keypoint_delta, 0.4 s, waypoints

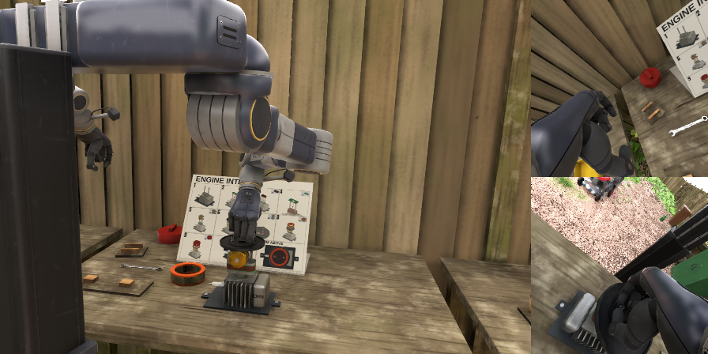R -26 371 1029, 0 100 0, -13 0 -99, 1, tips 18 33 106, 19 54 108, 7 44 73, -10 40 65, -21 39 58. L -477 221 1212, 0 100 0, -10 0 -100, 33, tips 15 -14 109, 15 -80 110, 6 -43 74, -10 -41 66, -22 -40 59. Base. Camera 533, 1 18 98, 100 -3 0

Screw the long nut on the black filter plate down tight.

R500500502507501493495501506t501512494i502487492m500500496r500500496l501500496 L500500500499500496500500505t500500500i500500500m500500500r500500500l500500500 B500500500
